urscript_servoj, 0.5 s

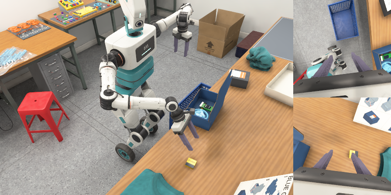R joints 90 53 -98 88 -108 57 -142, 637 -308 94, 50 4 -86, 7 -100 0, 77. L joints 121 68 -89 137 -59 102 -30, 265 252 236, -3 1 -100, 98 -20 -3, 77. Torso joints 314. Base. Camera 873 -993 1058, -45 59 -67, 83 56 -6
servoj([1.5772, 0.9168, -1.7087, 1.5424, -1.8844, 0.9991, -2.4756]) # right
rq_move(101) # right
servoj([2.1034, 1.1946, -1.5548, 2.3898, -1.0274, 1.7826, -0.5199]) # left
rq_move(101) # left
set_torso([0.314])
set_base([0.000, 0.000, 0.0000])

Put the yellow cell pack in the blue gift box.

servoj([1.5230, 0.9911, -1.6904, 1.4035, -1.7836, 0.9151, -2.7185]) # right
set_base([0.000, 0.000, 0.0002])
